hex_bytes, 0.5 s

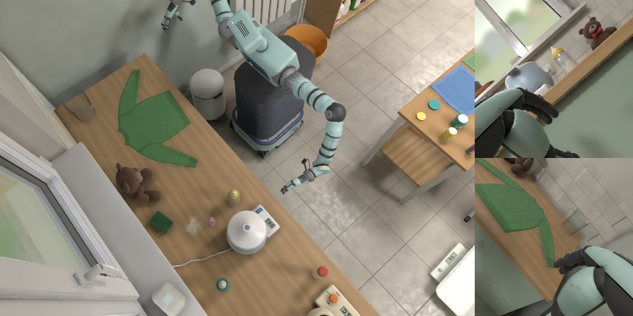R -342 1408 1301, 0 100 0, -73 0 -68, 81, tips 13 -10 103, 18 89 104, 3 90 105. L 216 1689 517, -62 71 -34, 55 70 46, 52, tips 13 -7 105, 18 -72 105, 4 -72 105. Base. Camera 1883, -1 93 38, 100 1 0

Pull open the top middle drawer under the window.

8048007FF8008008000008008008008008008008008008004B59376C9A06583711597800800800800800800800800800800800800
